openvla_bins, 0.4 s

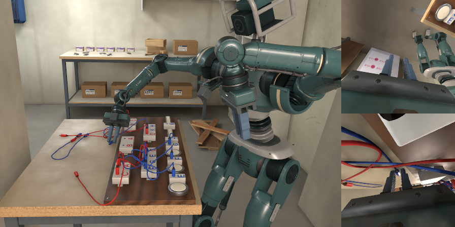R -259 117 1394, -15 91 -39, 98 9 -18, 16. L 182 46 795, 23 91 34, -18 -31 93, 26. Base. Camera 1432, 3 -95 -31

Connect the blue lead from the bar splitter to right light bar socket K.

128 127 127 128 128 128 16 128 128 128 128 128 128 61 128 128 128
